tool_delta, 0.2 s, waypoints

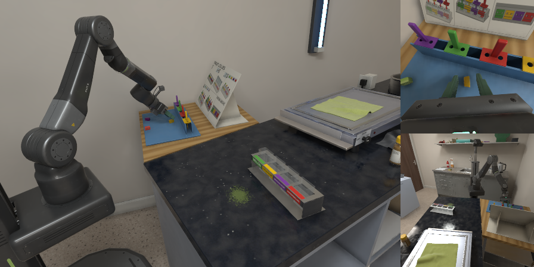R -207 517 1267, 53 76 38, 58 0 -81, 42. Base. Camera 1366, -4 45 89, 100 8 0

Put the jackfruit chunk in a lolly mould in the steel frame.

R490501515501500499477
